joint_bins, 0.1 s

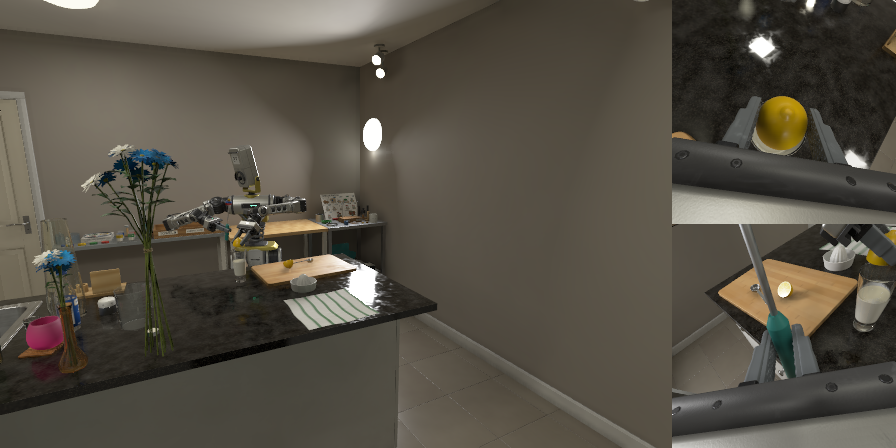R joints 51 60 -47 121 -73 43 -30, 430 -84 218, 29 88 -37, 95 -31 0, 19. L joints 95 21 -93 70 -97 41 15, 666 11 200, 60 -48 -64, -62 -78 0, 51. Torso joints 467. Base. Camera 2428 346 608, -98 8 -18, 9 100 -1

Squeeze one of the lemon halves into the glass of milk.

128 128 128 128 128 128 128 0 128 128 128 129 128 128 128 94 128 128 128 128
